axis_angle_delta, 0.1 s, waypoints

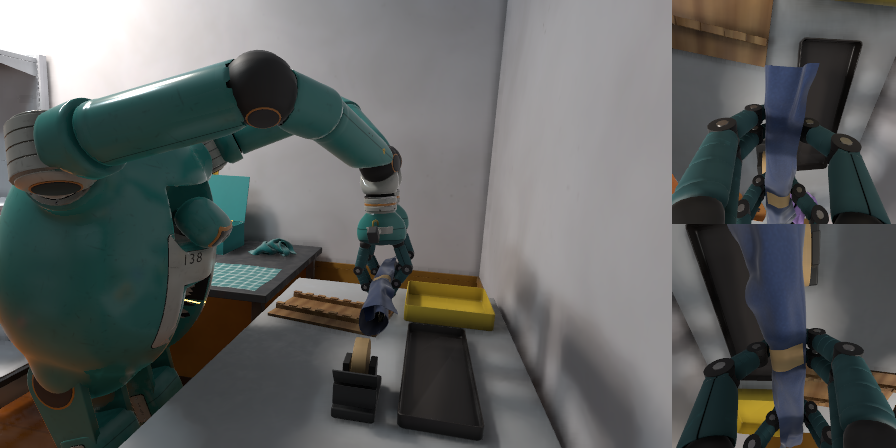R 508 5 167, 10 -1 -100, -99 9 -10, 13, tips 0 -15 145, 12 15 146, -12 15 146. L 515 113 169, 11 -1 -99, 99 -7 11, 9, tips 0 13 145, 12 -13 146, -12 -13 146. Base. Camera 530 -789 420, -15 98 -17, 99 16 5

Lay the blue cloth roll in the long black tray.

right position: 0.0 0.0 0.1; rotation: -0.89 0.43 0.13 0.3; gripper: 0.0; thumb: 0.0 0.8 -0.3; index: 0.0 -0.6 -0.2; middle: 0.0 -0.6 -0.2
left position: 0.0 0.0 0.1; gripper: 0.0; thumb: 0.0 -0.9 -0.3; index: 0.0 0.8 -0.3; middle: 0.0 0.8 -0.3
base: 0.6 0.0 0.0
